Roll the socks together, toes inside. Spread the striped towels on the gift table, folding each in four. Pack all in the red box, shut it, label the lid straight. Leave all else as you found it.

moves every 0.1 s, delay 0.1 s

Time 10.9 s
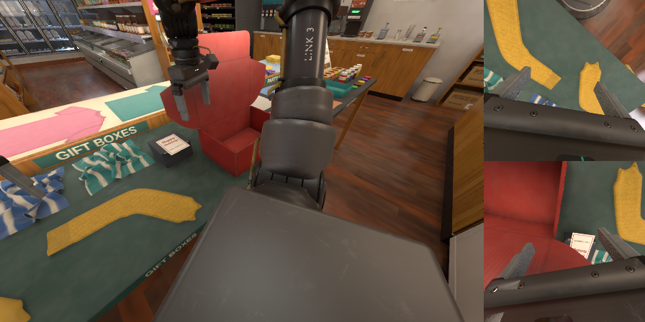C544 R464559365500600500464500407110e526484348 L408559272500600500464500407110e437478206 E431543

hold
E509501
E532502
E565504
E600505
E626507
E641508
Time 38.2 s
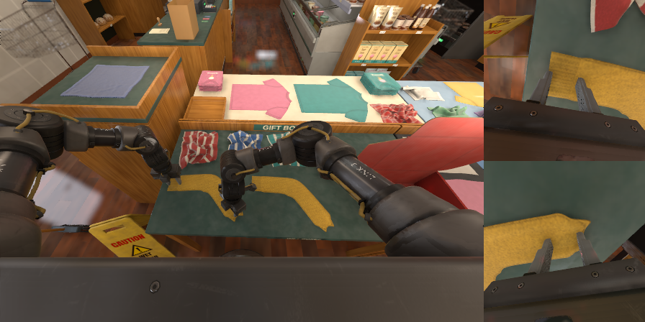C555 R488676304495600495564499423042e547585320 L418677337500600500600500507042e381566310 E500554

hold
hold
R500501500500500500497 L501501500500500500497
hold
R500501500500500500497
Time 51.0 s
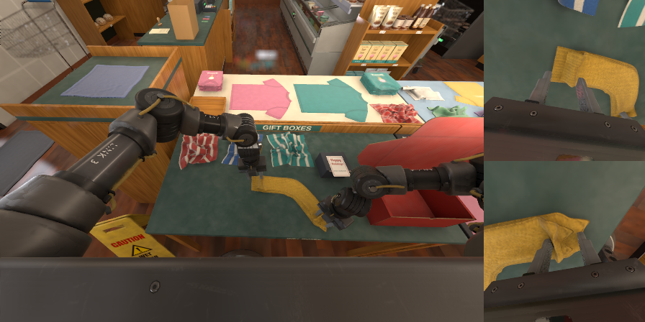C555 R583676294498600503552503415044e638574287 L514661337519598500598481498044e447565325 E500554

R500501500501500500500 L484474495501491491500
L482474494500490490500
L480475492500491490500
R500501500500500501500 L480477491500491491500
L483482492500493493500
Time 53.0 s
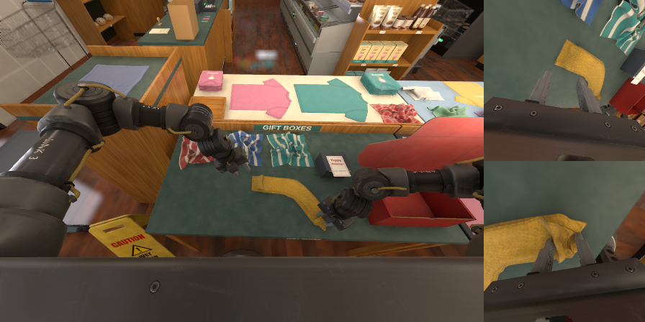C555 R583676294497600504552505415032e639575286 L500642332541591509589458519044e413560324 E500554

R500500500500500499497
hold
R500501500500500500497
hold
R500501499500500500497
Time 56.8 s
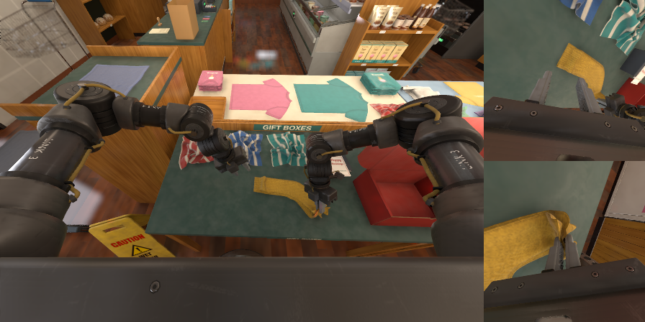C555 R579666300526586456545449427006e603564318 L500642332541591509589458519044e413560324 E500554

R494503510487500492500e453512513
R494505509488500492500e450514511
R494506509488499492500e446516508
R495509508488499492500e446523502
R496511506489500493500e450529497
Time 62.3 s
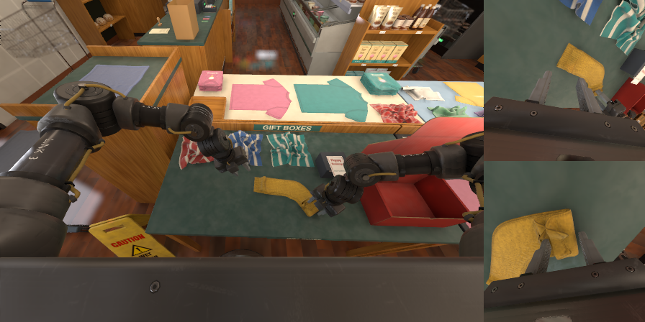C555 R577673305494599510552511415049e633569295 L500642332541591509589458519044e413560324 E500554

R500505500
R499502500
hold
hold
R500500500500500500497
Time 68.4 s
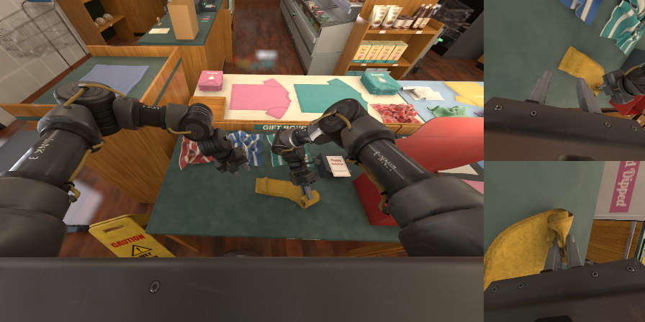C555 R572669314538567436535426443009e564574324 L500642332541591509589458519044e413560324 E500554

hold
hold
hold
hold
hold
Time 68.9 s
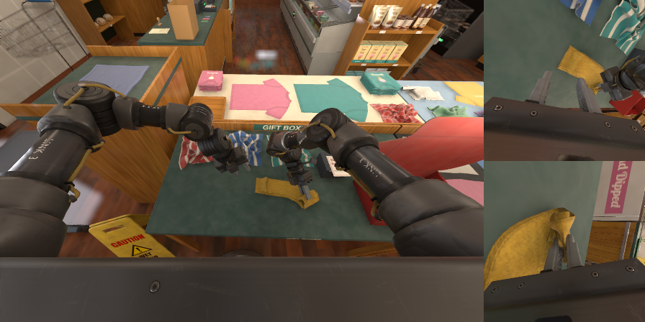C555 R571670315540564435534423445009e559578323 L500642332541591509589458519044e413560324 E500554

R499499503502500501515
R497498506504500503500
R495496509506500504500
R493495511507500504500e511480505
R492493512507500504500e511478504
R493490512508500505500
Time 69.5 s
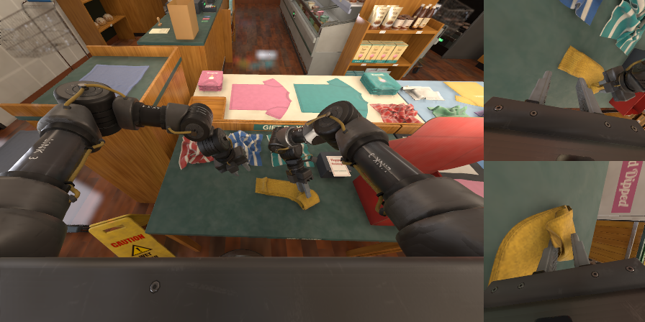C555 R569669318537570439537429440024e563573325 L500642332541591509589458519044e413560324 E500554

R495489509508501505500
R497489506509500506500
R498491503510500507500
R499491501512500508500
R500492499513500508500
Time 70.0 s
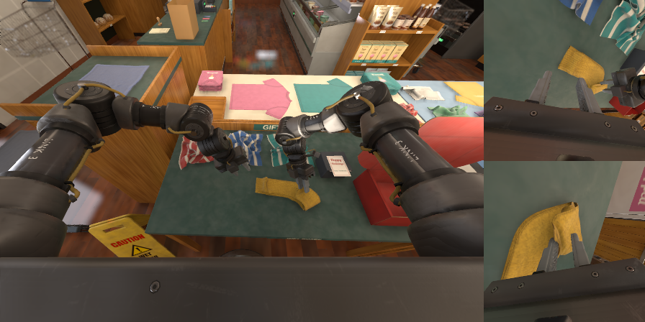C555 R567664322530581451543442431024e575561326 L500642332541591509589458519044e413560324 E500554

R501492498514500508500
R502492496514501509500e546486488
R504492494513501509500e545490487
R504493493510500507500
R504495494508500505500
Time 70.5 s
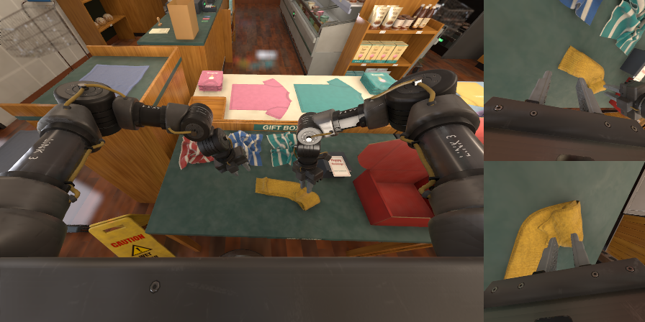C555 R568660321518594471549466420024e597554321 L500642332541591509589458519044e413560324 E500554

R501498496
hold
hold
hold
hold
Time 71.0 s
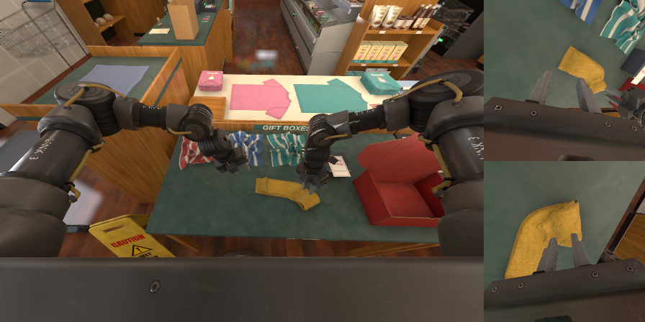C555 R569659319513597478550474417024e603553319 L500642332541591509589458519044e413560324 E500554

hold
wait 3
R506496497502498501540 L505504500500502502507
R513492494504496503540 L510509501500504503500
R520487491506493505540 L516516501499506505500
R524486489508492507540e549497471 L519520501499507507500
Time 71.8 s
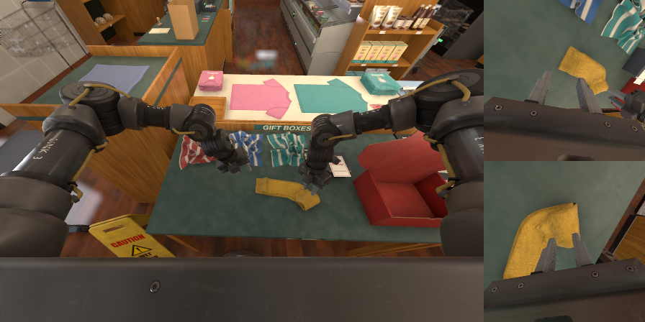C555 R571658318513597480553477418035e607551317 L502644333540591508590459517051e417561325 E500554

R525485488509491507527 L520522500500508508500
R525486488509492507500 L520522501500509508500
R523486488508491507500 L519522500500509508500
R521488487508491507500 L517523500500509507500
R519489487508491507500 L516524499500508508500e541507496
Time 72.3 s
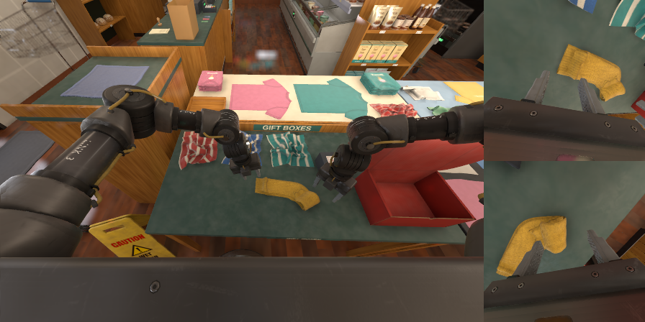C555 R581651313504600494564493424076e629548301 L510653333530595502595470506051e435564326 E500554

R518491486508491507500e537505451 L517524499500507508500e544507494
R517492486506489506500e534510452 L518524499500506510500
R517494484505487505500e529509453 L518525499500505511500
R516495484503485504500 L514525499501504510500
R514495485503485504500 L508526499501503509500
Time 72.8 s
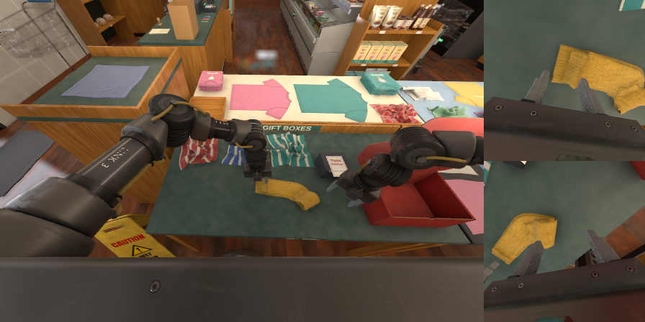C555 R591647306492599506577510436076e647551278 L519666333515599499599485494051e458569322 E500554

R509496488502488503500 L502521500
R506498491502492502500 L500516500
R503499495501495501500 L499509501501500500500
R500499498500498501500
hold
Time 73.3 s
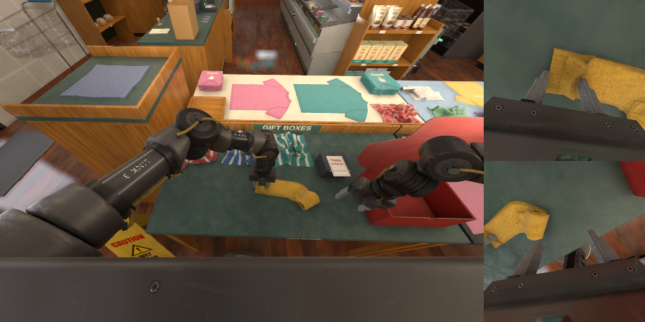C555 R596644300485599509587517454076e653551264 L522676333505600499599495490051e469574318 E500554

hold
hold
L500501500500500500497
R500500500
hold
L499501500500500500497
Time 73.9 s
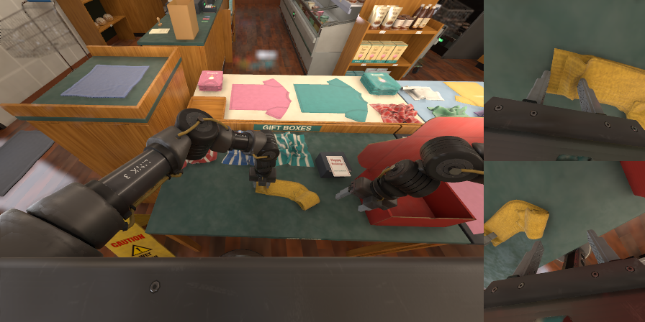C555 R596644300485598508587518455076e654552264 L522676333505600500599495490048e469574317 E500554

hold
L499501500500500500497
hold
L500501500500500500497
hold
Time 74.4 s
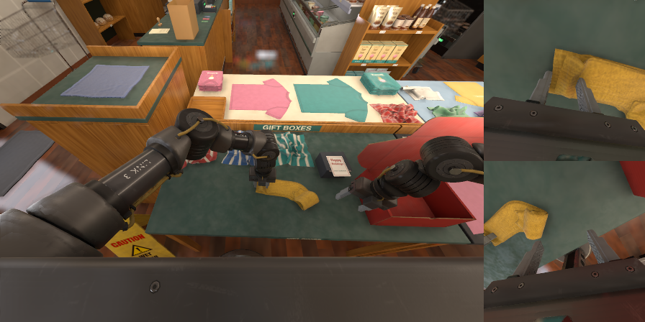C555 R596644300485598508587518454076e653552263 L522676333505600500599495490042e469574317 E500554

L500501499500500500497
hold
L500501500500500500497
hold
L499501499500500500497
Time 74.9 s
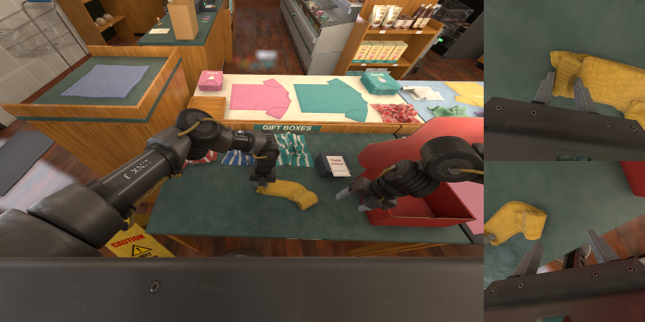C555 R596644300485598508587518454076e653552263 L522676333505600500599495490033e469574317 E500554

hold
L499501500500500500497
hold
L500501500500500500497
hold
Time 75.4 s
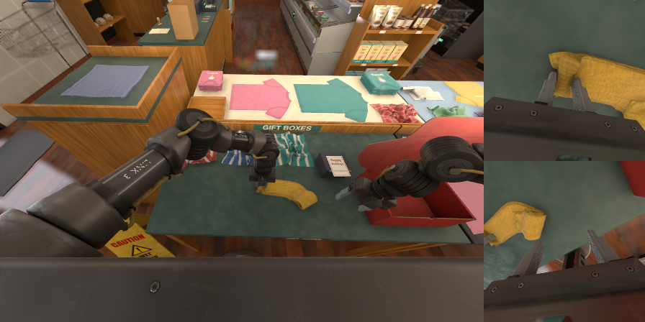C555 R596644300485598508587518454076e653552263 L522676333505600500599495490028e469574317 E500554

L500501499500500500497
hold
L499501499499500500497
hold
L499501500500499500497
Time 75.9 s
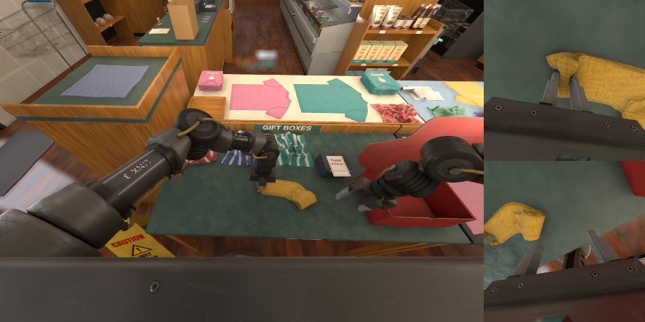C555 R596644300484598508587518454076e653551263 L522676333505600500599495489020e469574317 E500554

hold
L499501500500500500497
hold
L499501500500500500497
hold
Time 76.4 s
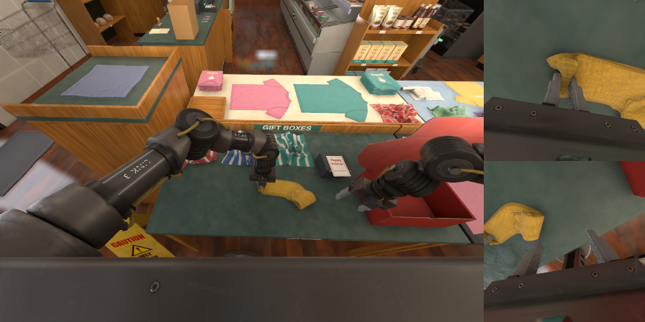C555 R596644300485598508587518454076e653552263 L522676333505600500599495490014e469574318 E500554

L499501499500500500497
hold
hold
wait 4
L501493499500499499497
L503485499501498498505
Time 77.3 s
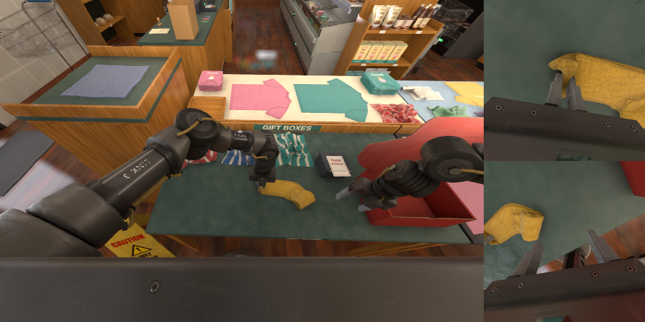C555 R596644300484598508587518454076e653551263 L522676333505600500599495490009e468574318 E500554

L505474499502497496500
L505467498502497495505
L506463497502497494500
L507463498503497494500
L507463498503496494500
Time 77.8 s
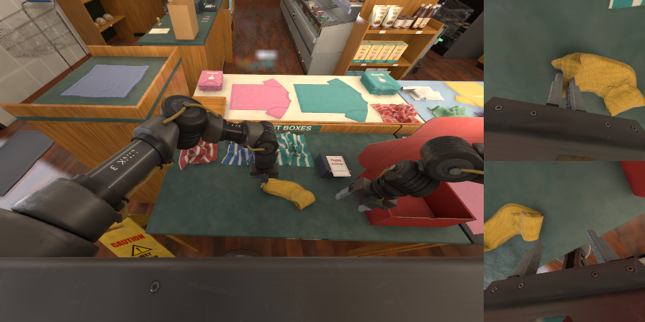C555 R596644300484598508587518454076e653551263 L524663332512599503599488494007e462567321 E500554

L508463497502496494500e489477506
L507463497502496495500e491476504
L507464497502497496500e494478503
L506464498502497496500e495478503
L505464498502496497500
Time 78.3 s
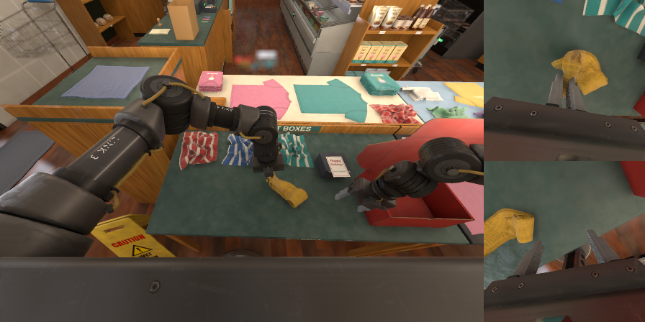C555 R596646300484598508587518454076e653552264 L528646331520598509598480499007e457557324 E500554

L506462498502496498500
L507464496502496499500
L507464496502497498500
L506464497502497498500
L505463498501496498500
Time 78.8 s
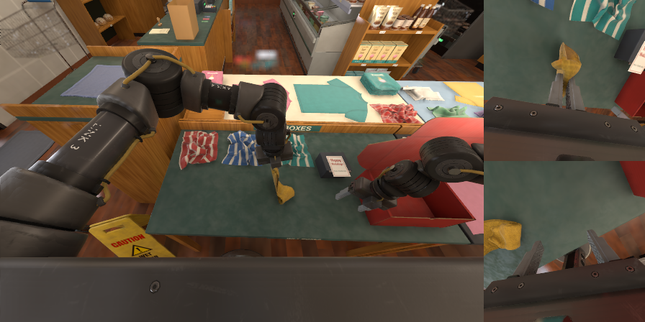C555 R596645300484598508587518454076e653552263 L531629330523596514597476504007e457544324 E500554

L505464497501496498500
L506464497502496498500
L506464497502496498500e504472493
L507463497502496499500e505464490
L506463497502497498500e504463489
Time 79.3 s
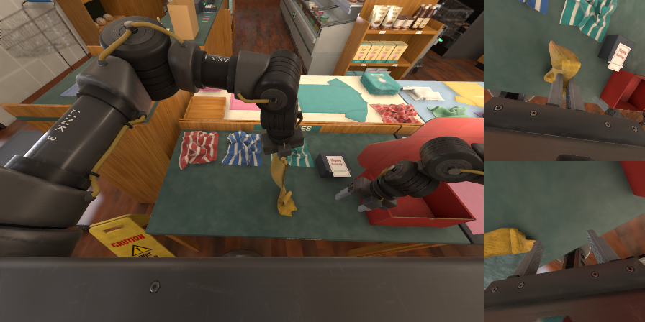C555 R596645300485598508587517454076e654552263 L534611328526595518596472510007e457532322 E500554

L506463497502497498500e503467489
L506464497501496498500e502469488
L506464497501496498500e503466485
L506463497502496498500e504467484
L506463497502496498500
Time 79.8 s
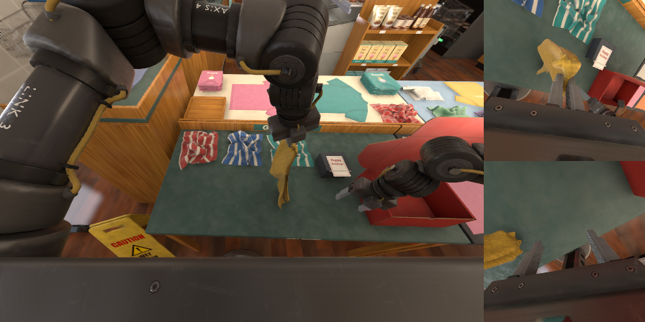C555 R596644300485598508587517454076e654552263 L537593327527594523594469515007e459515316 E500554

L506465496502496498500
L505472497
L503479499501498499500e502483489
L501489500e500487492
L500496500
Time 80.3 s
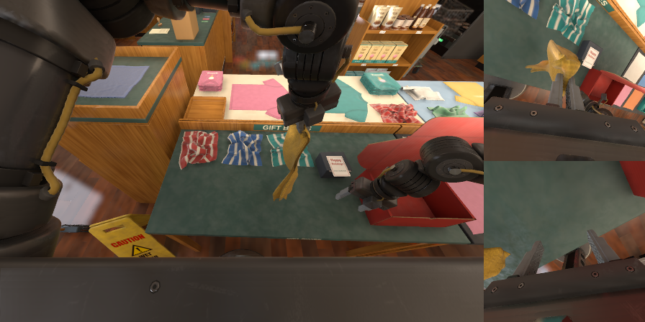C555 R596644300485598508587518454076e653552263 L540575325528592527592466519007e460504310 E500554

hold
hold
hold
hold
hold
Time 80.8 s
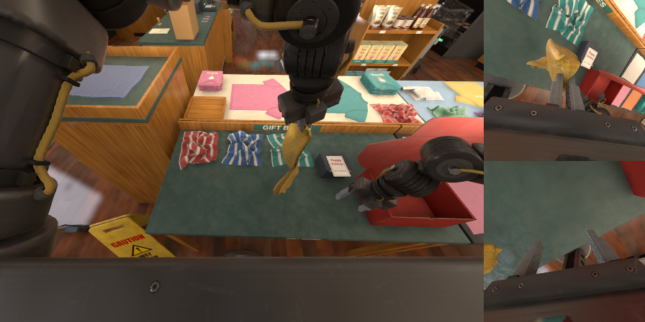C555 R596644300485598508587518454076e653552263 L540575325528592527592466520007e460502309 E500554

hold
hold
hold
hold
hold
